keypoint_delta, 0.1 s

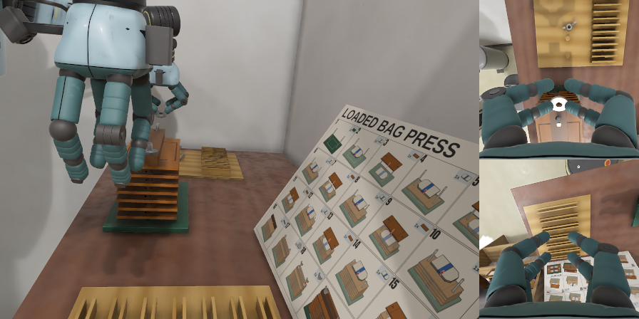R -111 103 315, 0 100 0, 1 0 100, 25, tips 19 -21 130, 19 21 131, -19 21 131, -19 -21 131. L -184 148 901, -2 95 30, 100 0 7, 12, tips 19 14 109, 19 -14 109, -19 -16 110, -19 16 110. Base. Camera 333, 3 27 96, 100 -10 0

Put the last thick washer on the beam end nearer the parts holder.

R500500500500500496500500505i500500500m500500500r500500500 L500505490503500498494500497t500500500i500500500m500509493r500490493 B500500500
